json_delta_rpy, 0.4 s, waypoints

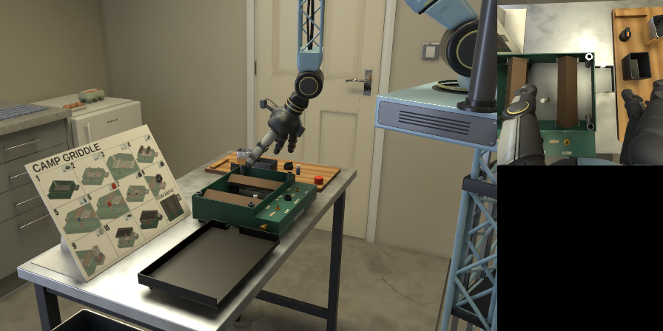R 568 219 148, 46 19 -87, 29 -95 -6, 152, tips 0 -93 176, 30 125 157, 0 90 178, -30 124 157. Base. Camera -452 1228 611, 70 -64 -33, -68 -74 -1

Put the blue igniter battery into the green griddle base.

{"arm": {"position": {"x": 3.9, "y": -19.7, "z": 12.6}, "rotation": {"roll": -1.1, "pitch": -0.8, "yaw": -2.6}, "grip": 0.99, "thumb": {"thumb_x": 0.0, "thumb_y": 5.1, "thumb_z": 0.1}, "index": {"index_x": 0.0, "index_y": -1.4, "index_z": 1.4}, "middle": {"middle_x": 0.0, "middle_y": -6.0, "middle_z": 0.0}, "ring": {"ring_x": 0.0, "ring_y": -0.1, "ring_z": 0.0}}}
